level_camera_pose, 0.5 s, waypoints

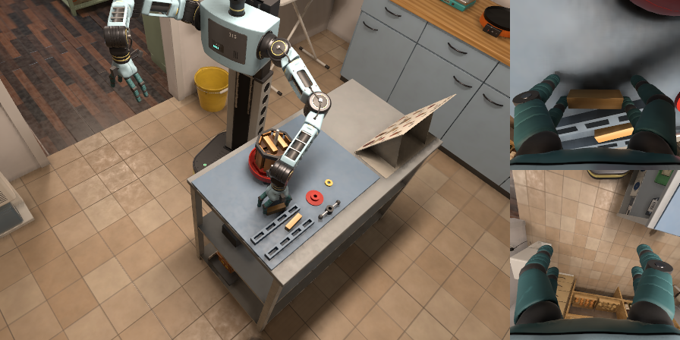R -388 944 1052, 0 100 0, 84 0 -55, 112, tips 19 -66 131, 19 66 131, -19 66 131, -19 -66 131. L 191 1249 767, 0 100 0, 92 0 40, 97, tips 19 57 131, 19 -56 131, -19 -48 132, -19 48 132. Base. Camera 1285, 7 80 60, 100 -9 0
R403736513500600500584500445112t500500500i500500500m500500500r500500500 L548812442500600500592500540097t500500500i500500500m500500500r500500500 B500500500

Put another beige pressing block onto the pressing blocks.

L546802443500600500596500527097t500499500m500518500r500482500
